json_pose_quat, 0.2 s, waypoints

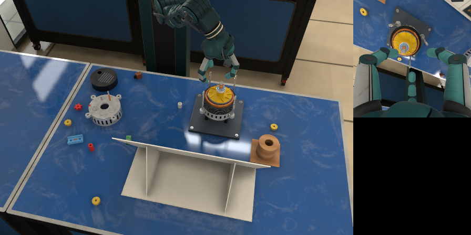R 414 315 229, 1 1 -100, -5 -100 -1, 71, tips 0 -43 150, 39 22 150, -38 22 150. Base. Camera 1214 387 981, -61 -16 -78, -24 97 -1
{"arm": {"position": [0.414, 0.315, 0.229], "rotation": [0.003, -1.000, 0.024, -0.003], "gripper": 0.071, "thumb": [0.000, -0.043, 0.150], "index": [0.039, 0.022, 0.150], "middle": [-0.038, 0.022, 0.150]}, "base": [0.000, 0.000, 0.000]}

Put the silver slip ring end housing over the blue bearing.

{"arm": {"position": [0.426, 0.260, 0.230], "rotation": [-0.001, -1.000, 0.009, 0.000], "gripper": 0.102, "thumb": [0.000, -0.059, 0.152], "index": [0.054, 0.031, 0.153], "middle": [-0.053, 0.031, 0.153]}}
